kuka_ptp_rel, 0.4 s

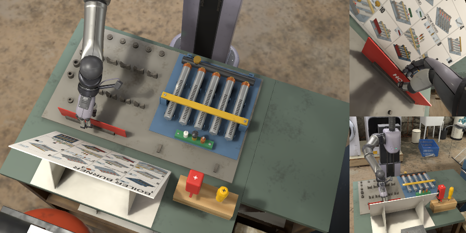R joints 96 28 59 50 97 38 -153, 704 -200 72, 0 0 -100, 100 0 0, 23, tips 13 21 105, 20 57 105, 5 57 106, -9 34 55. Torso joints 818. Base. Camera 1118 201 1344, -37 -11 -92, -33 94 3

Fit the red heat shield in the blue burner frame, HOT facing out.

PTP_REL {A1 -0.18, A2 0.02, A3 -0.14, A4 0.13, A5 -0.17, A6 -0.28, A7 0.25}
GRIP(23.5)
